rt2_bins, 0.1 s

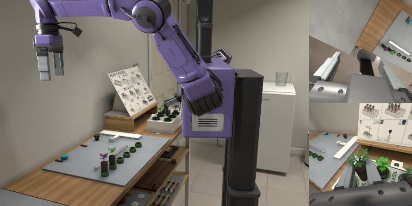R 207 -662 170, 89 25 -37, 26 -97 -1, 28. L 544 219 484, 0 0 -100, 0 -100 0, 94. Base. Camera 153 1105 613, 7 -97 -24, -100 -7 -1

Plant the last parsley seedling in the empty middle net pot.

0 125 126 125 128 128 127 192 128 128 128 128 128 128 0 128 128 128
